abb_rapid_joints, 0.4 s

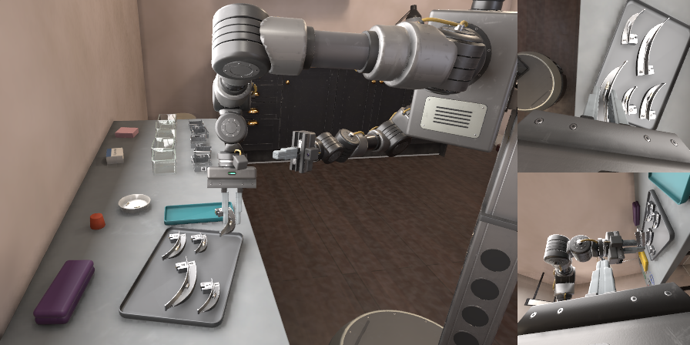R joints 28 2 -68 91 -6 0 -57, 423 247 182, 25 96 13, -7 16 -99, 0. L joints 99 45 -130 104 -78 0 93, 418 454 89, -23 30 -93, 80 60 -1, 17. Torso joints 776. Camera -44 1054 553, 50 -76 -41, -83 -56 3
T_ROB_R: MoveAbsJ [27.7,1.5,-67.5,91.1,-5.7,0.5,-56.8], vmax, fine, tool0;
T_ROB_R: g_MoveTo 0.0;
T_ROB_L: MoveAbsJ [98.7,44.9,-130.2,103.6,-77.8,-0.1,93.0], vmax, fine, tool0;
T_ROB_L: g_MoveTo 16.6;
Set_torso [776.5];

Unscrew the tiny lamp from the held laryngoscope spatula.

T_ROB_R: MoveAbsJ [28.0,1.4,-67.5,91.4,-6.1,-0.8,-56.5], vmax, fine, tool0;
T_ROB_L: MoveAbsJ [104.0,35.9,-130.0,92.2,-75.5,30.5,108.6], vmax, fine, tool0;
T_ROB_L: g_MoveTo 0.1;
